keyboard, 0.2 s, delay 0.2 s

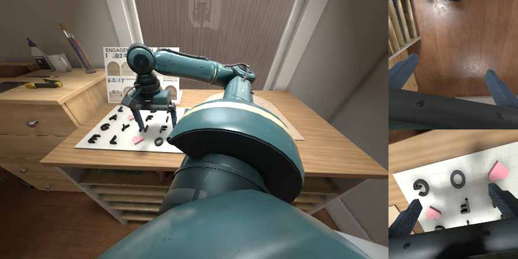R -129 281 359, 1 100 1, -100 1 7, 110. L -386 62 -143, 0 100 0, -31 0 -95, 110. Base. Head -72 40. Camera 1198, 0 64 76, 100 0 0

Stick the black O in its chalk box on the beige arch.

R> a7 f12 s1 x40
